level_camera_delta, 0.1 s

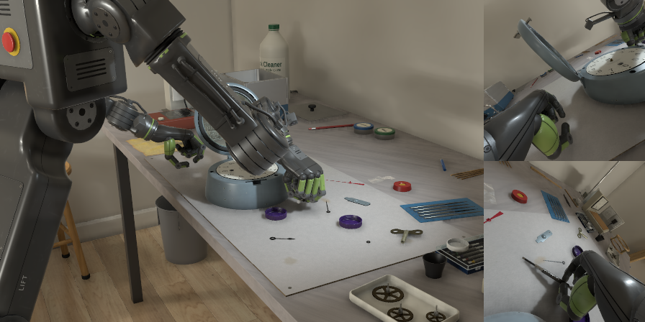R 119 542 1246, -3 100 -6, 82 0 -57, 0, tips 18 35 106, 19 52 108, 7 45 63, -10 42 56, -22 42 51. L -151 529 1493, 36 93 -8, -88 31 -37, 3, tips 17 -34 107, 18 -60 107, 6 -43 74, -10 -40 66, -21 -39 59. Base. Camera 554, -1 33 94, 100 4 0

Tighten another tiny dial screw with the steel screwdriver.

R500475502491494506501t500503498i501496497m500500500r500500500l501499501 L500500500500500500501t500500500i500500500m500500499r500500500l500500500
